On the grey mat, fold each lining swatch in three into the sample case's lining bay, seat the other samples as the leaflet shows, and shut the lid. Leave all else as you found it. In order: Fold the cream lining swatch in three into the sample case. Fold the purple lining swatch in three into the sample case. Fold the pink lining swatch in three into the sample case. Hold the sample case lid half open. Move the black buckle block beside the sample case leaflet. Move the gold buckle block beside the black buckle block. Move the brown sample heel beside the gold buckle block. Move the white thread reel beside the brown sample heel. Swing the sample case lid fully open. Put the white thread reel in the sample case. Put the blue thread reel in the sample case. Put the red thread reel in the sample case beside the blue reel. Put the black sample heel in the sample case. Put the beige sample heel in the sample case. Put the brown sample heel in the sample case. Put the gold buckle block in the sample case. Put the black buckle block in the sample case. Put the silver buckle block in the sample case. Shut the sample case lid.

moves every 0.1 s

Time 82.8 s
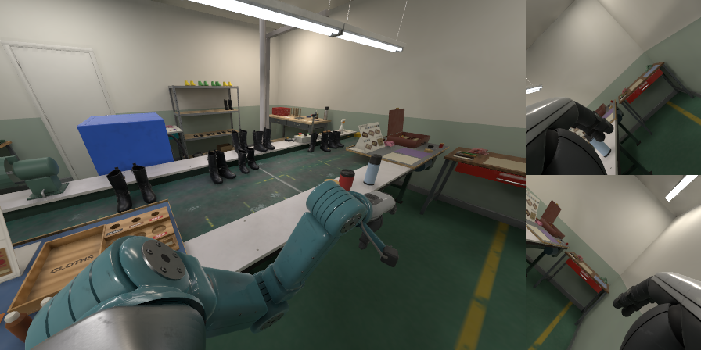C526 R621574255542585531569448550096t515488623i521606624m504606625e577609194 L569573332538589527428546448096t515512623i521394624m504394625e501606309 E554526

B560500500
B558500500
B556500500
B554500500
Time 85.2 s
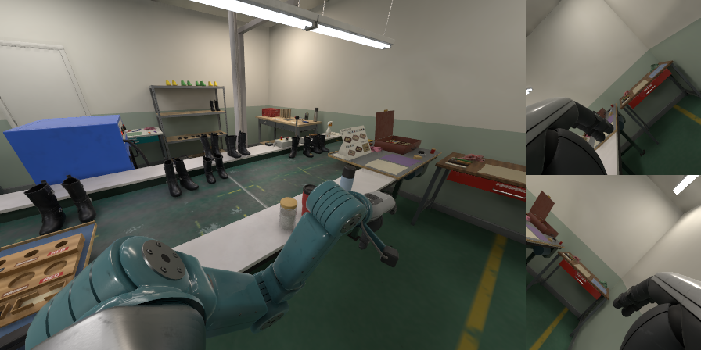C526 R621573255543585531569448550096t515488623i521606624m504606625e577609195 L569573332538588527428547448096t515512623i521394624m504394625e501606309 E554526

B519500500
B523500500
B527500500
B531500500
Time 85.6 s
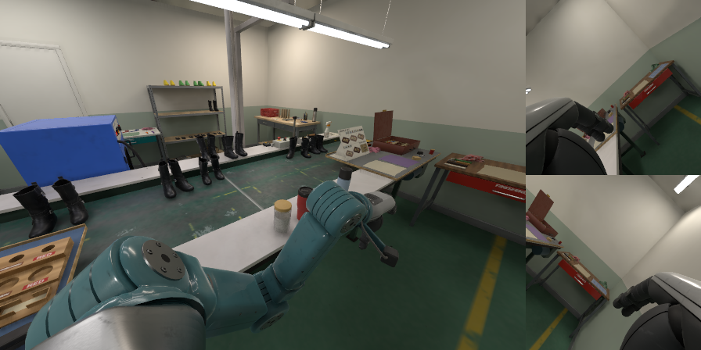C526 R621573255543585531569448550096t515488623i521606624m504606625e577609195 L569573332538588527428547448096t515512623i521394624m504394625e501606309 E554526

B534500500
B537500500
B540500500
B543500500
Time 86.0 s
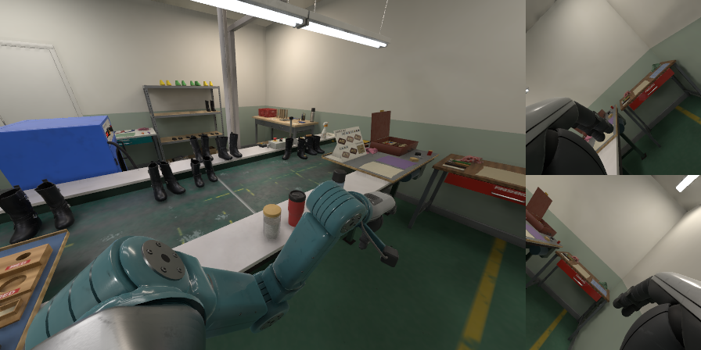C526 R621573255543585531569448550096t515488623i521606624m504606625e577609195 L569573332538588527428547448096t515512623i521394624m504394625e501606309 E554526

B546500500
B550500500
B553500500
B555500500
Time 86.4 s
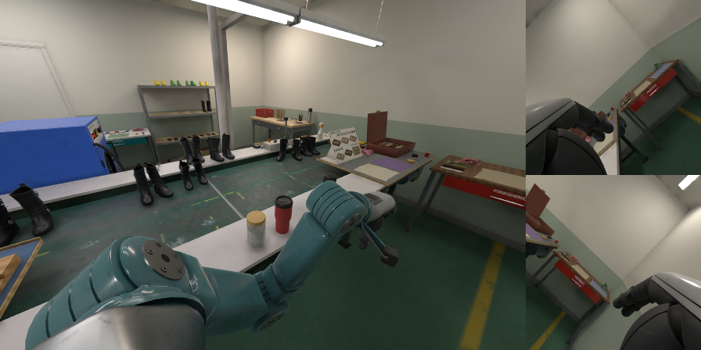C526 R621573255543585531569448550096t515488623i521606624m504606625e577609195 L569573332538588527428547448096t515512623i521394624m504394625e501606309 E554526

B558500500
B560500500
B562500500
B564500500
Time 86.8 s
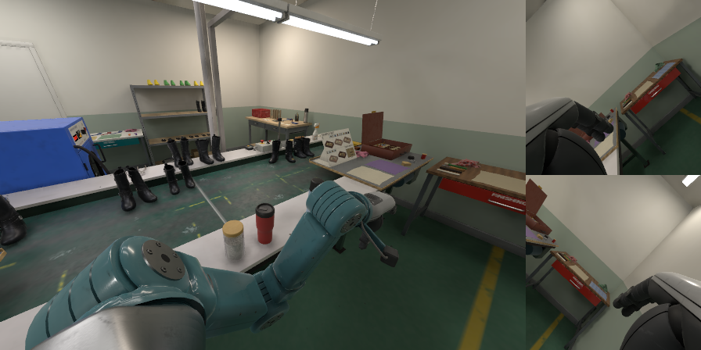C526 R621573255542585531569448550096t515488623i521606624m504606625e577609194 L569573332538589527428547448096t515512623i521394624m504394625e501606309 E554526

B566500500
B568500500
B570500500
B571500499
